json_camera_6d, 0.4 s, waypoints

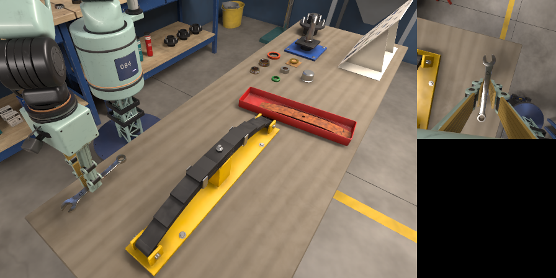R -314 110 694, -2 71 70, -85 -38 36, 17. Camera 645, 2 -71 -71
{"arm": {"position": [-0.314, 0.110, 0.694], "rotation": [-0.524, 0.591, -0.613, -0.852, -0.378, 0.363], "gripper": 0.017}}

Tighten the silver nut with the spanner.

{"arm": {"position": [-0.199, 0.023, 0.670], "rotation": [-0.542, 0.584, -0.605, -0.840, -0.394, 0.372], "gripper": 0.000}}
